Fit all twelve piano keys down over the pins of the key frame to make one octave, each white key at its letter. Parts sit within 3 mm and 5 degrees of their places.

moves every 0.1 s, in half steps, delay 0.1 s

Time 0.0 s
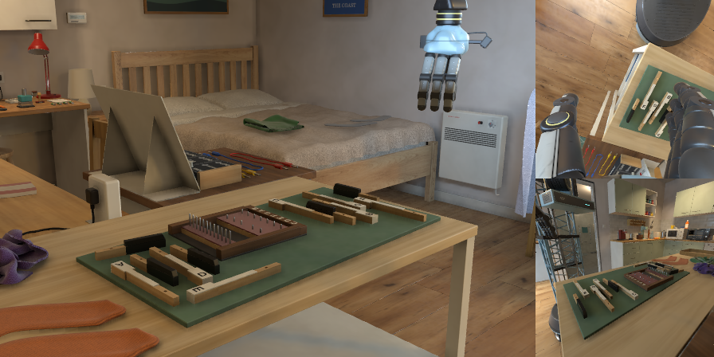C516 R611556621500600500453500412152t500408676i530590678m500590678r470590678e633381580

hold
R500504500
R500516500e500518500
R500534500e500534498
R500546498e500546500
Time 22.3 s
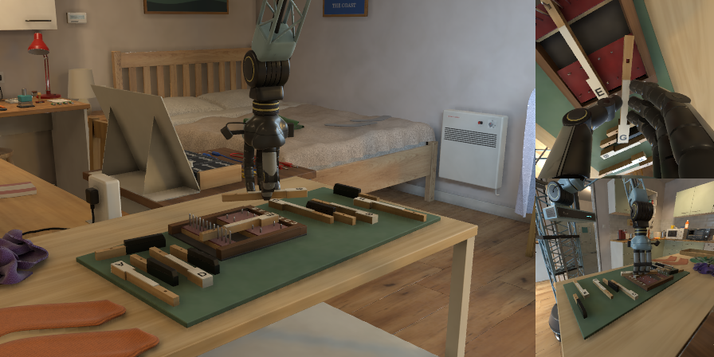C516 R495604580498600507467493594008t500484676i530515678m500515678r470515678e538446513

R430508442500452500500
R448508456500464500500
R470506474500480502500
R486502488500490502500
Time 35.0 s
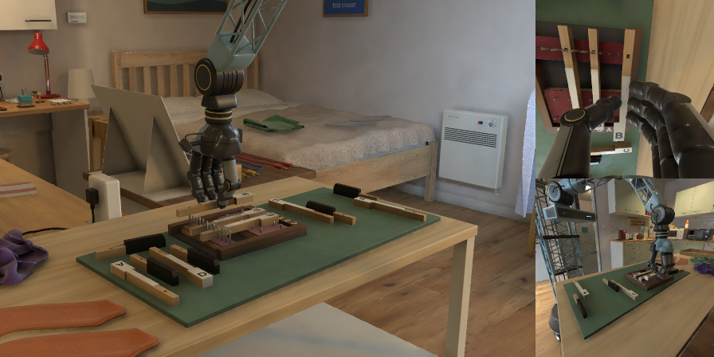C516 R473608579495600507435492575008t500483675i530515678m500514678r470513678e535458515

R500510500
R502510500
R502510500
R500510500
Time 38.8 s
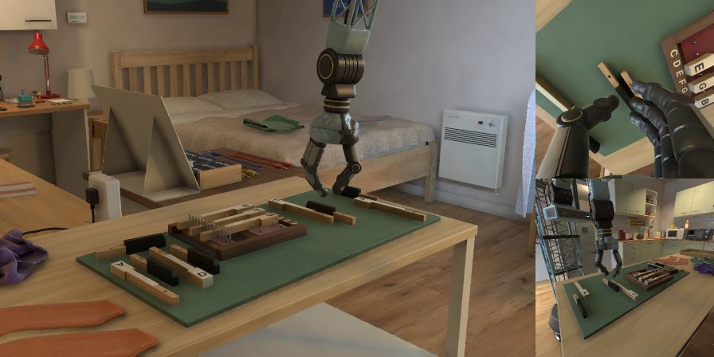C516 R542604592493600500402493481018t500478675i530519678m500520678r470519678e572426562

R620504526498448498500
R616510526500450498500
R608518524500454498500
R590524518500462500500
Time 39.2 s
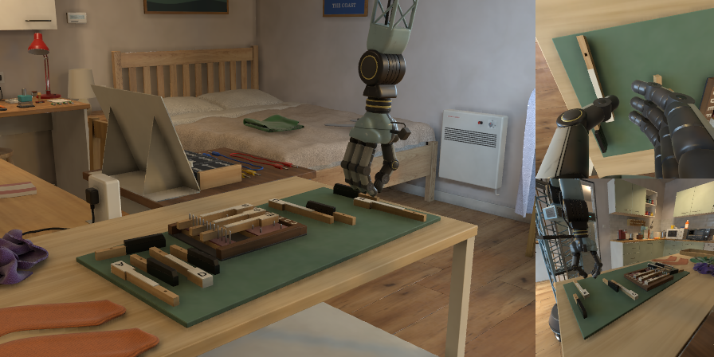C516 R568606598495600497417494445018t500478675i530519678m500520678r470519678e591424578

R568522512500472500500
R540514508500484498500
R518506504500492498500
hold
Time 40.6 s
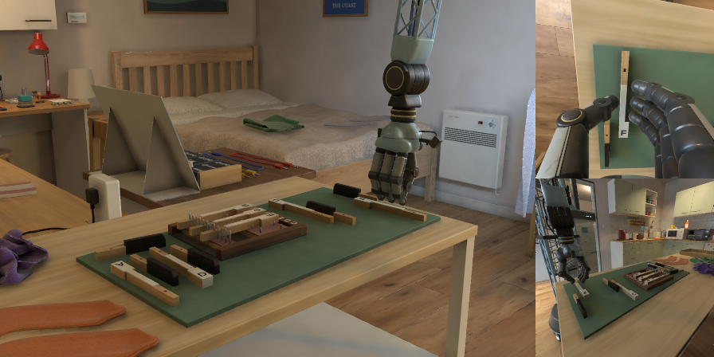C516 R581612600496600496429494430018t500478675i530519678m500520678r470519678e601430587

R500522498
R498520500
R500516500
R500510500
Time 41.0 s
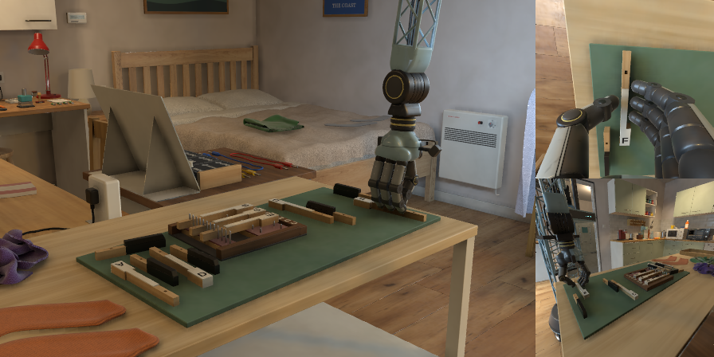C516 R581618600496600496428494431018t500478675i530519678m500520678r470519678e600435590

R500504500
hold
Rt500501500i500499500m500499500r500498500
Rt500504500i500496500m500495500r500495500
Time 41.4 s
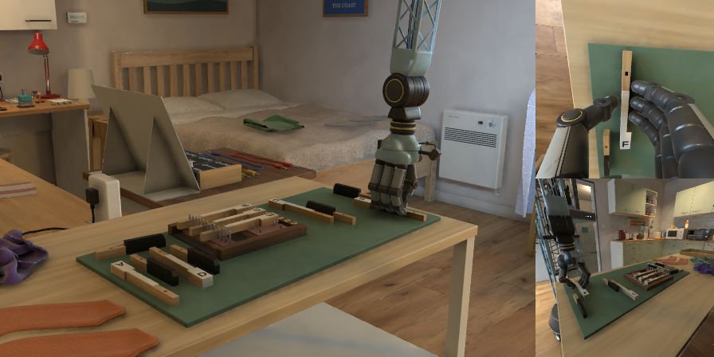C516 R581619600496600496428494431018t500479675i530519678m500520678r470519678e600435590

hold
Rt500504500i500496500m500495500r500495500
Rt500504500i500496500m500495500r500495500
Rt500499500i500496500m500495500r500499500
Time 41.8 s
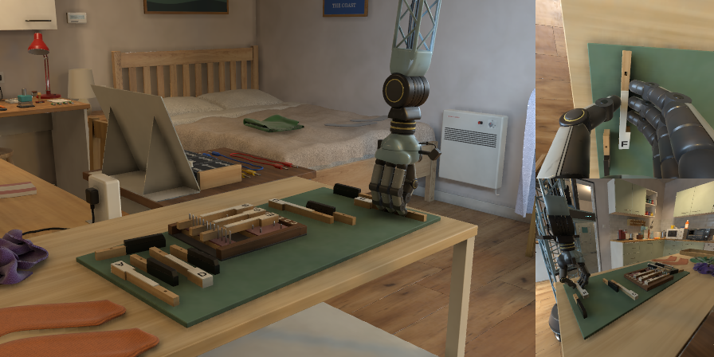C516 R581619600496600496428494431009t500482676i530515678m500514678r470514679e600435590

Rt500501499i500500499m500499499r500499499
Rt500506498i500499499m500499499r500497499
Rt500510496i500498499m500498498r500496498
Rt500510496i500496499m500496498r500495498
Rm500495498
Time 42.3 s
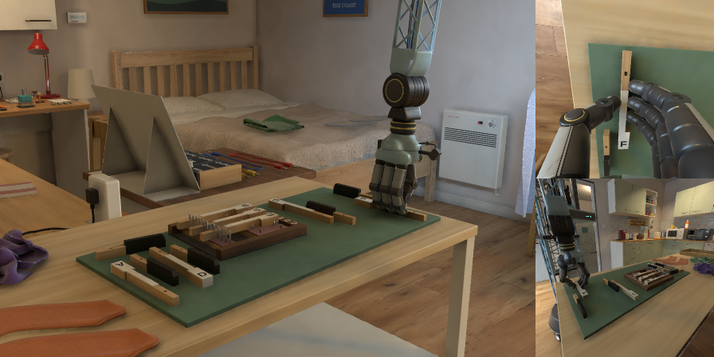C516 R581619600496600496428494431009t500482675i530515678m500514678r470514678e600435590

hold
Rt500508497
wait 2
R500484500
R500466500
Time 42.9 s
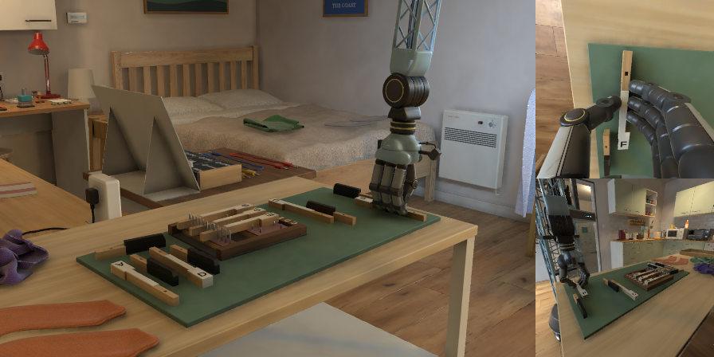C516 R581618600496600496428494431008t500483675i530515678m500514678r470513678e600435590

R498448498
R490438494500504500500
R468444486500516500500
R444458476500528498500
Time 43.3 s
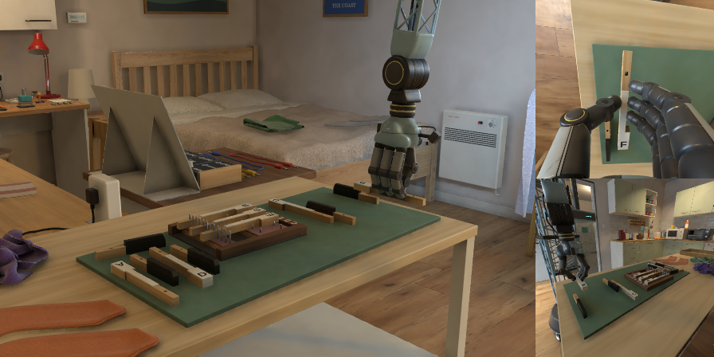C516 R578606599495600497424494435008t500483675i530515678m500514678r470513678e601424583

R420478466500536496500
R404494460500544496500e402500430
R398500458500548496500
R396500458500548496500
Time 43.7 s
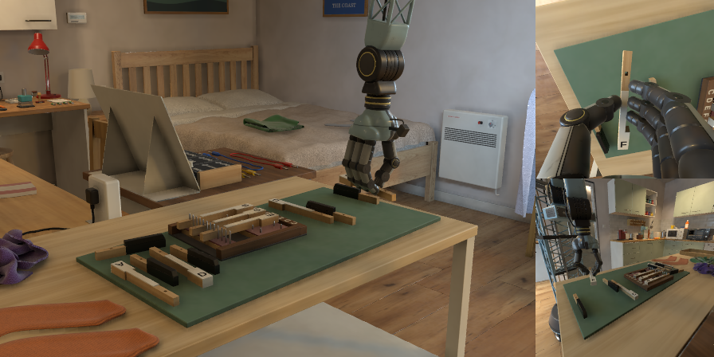C516 R559603591497600498408496462008t500483675i530515678m500514678r470513678e582422569

R396500456500548496500
R394500456500550496500
R390500454498550496500
R388500454498552496500
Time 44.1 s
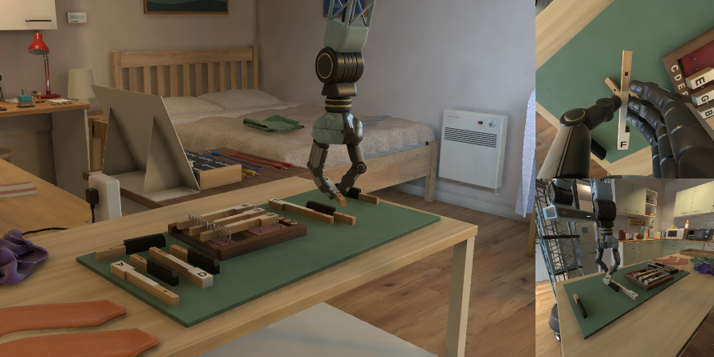C516 R538603583499600498400499494008t500483675i530515678m500514678r470513678e568425556

R388500454500552496500
R388500454500552496500
R388500454498552498500
R388500454496554498500
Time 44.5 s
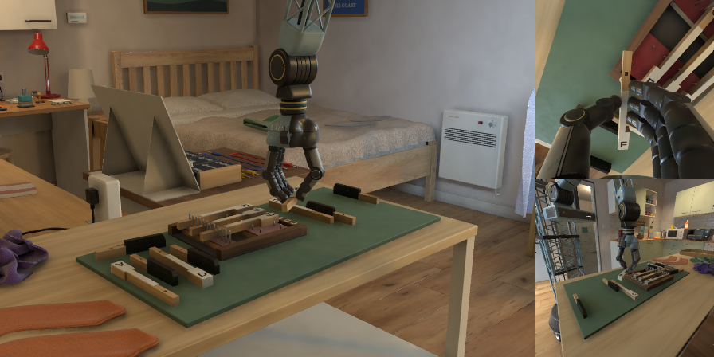C516 R511603572501600496408503538008t500483675i530515678m500514678r470513678e548434531

R390504456498552498500e452550422
R394510456498550498500e456556430
R408514462498544500500i500495498e466554448
R428514472498534502500
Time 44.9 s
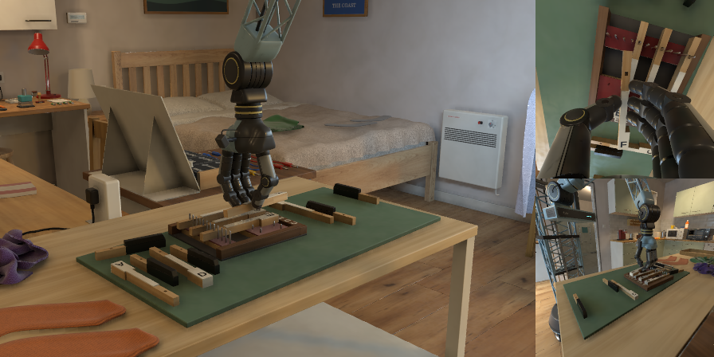C516 R488605563501600493428506569008t500483675i530515678m500514678r470513678e539445516

R454510482498524502500
R474504490500512502500
R490502496500506502500
hold
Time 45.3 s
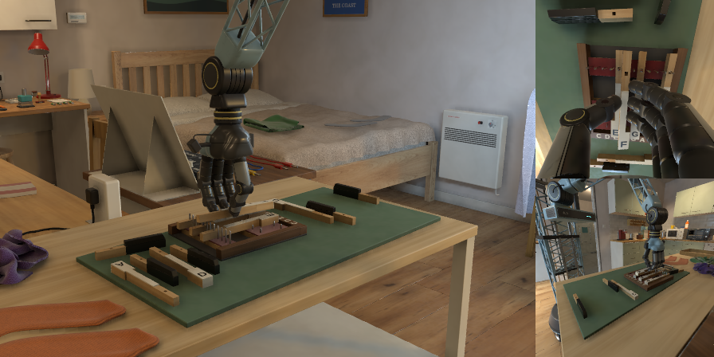C516 R481606560500600492437506577008t500483675i530514678m500514678r470513678e537450513

hold
hold
R500500500
hold
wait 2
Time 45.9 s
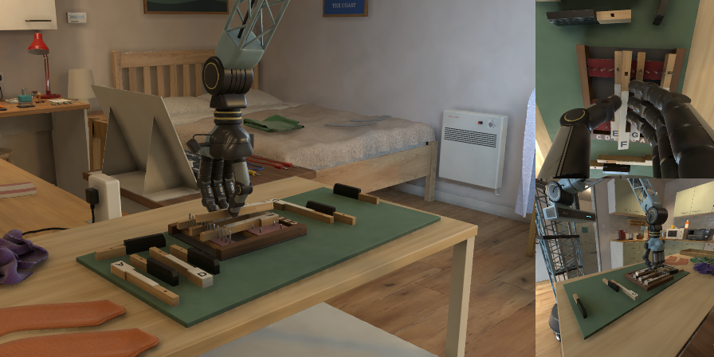C516 R481606560499600492437506577008t500483675i530514678m500514678r470513678e537450513

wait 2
R500500500
R500502500502498500500
R500504502502496500500
R502506500
R500508502
R500508502500496502500
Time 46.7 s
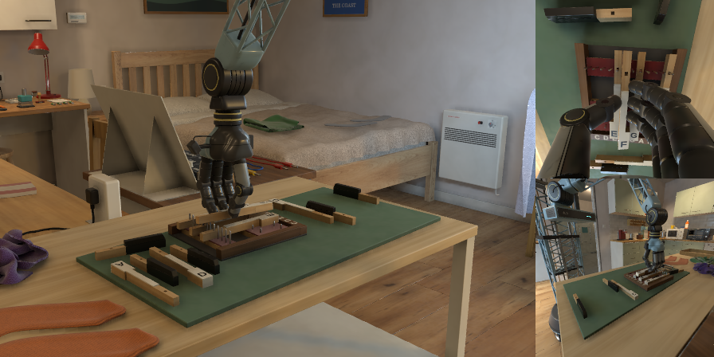C516 R481607560499600493436505576008t500483675i530514678m500514678r470513678e537451513

R500506500504496504500
R504506498508500508500
R504504494512502512500
R506502496514502514500
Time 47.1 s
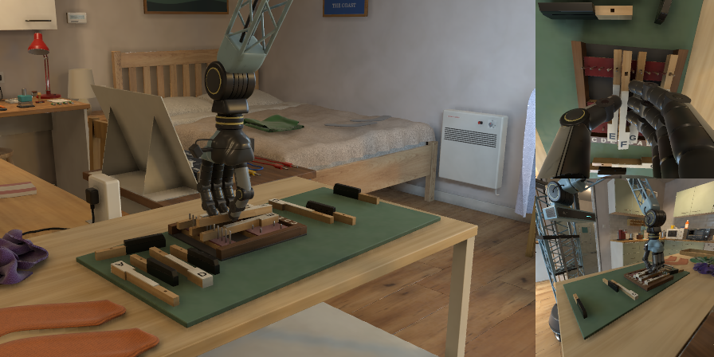C516 R481609560495600497435499576008t500483675i530514678m500514678r470513678e537448513

R504502498510502512500t500504499i500497499m500498499r500498499
Rt500501500i500499500m500499500r500499500
Rt500499500i500501500m500501500r500501500
Rm500501500
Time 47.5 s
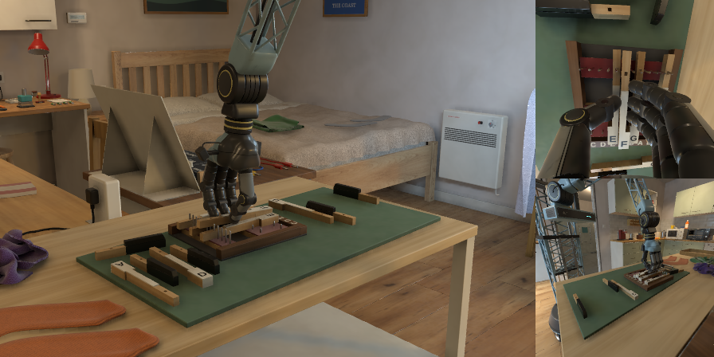C516 R481610560488599503436490576009t500482676i530515678m500514678r470514678e538446513

Rt500499500i500502500m500501500r500501500
Rm500502500r500501500
Rt500498500i500502500m500502500r500502500
Ri500502500m500503500r500504500
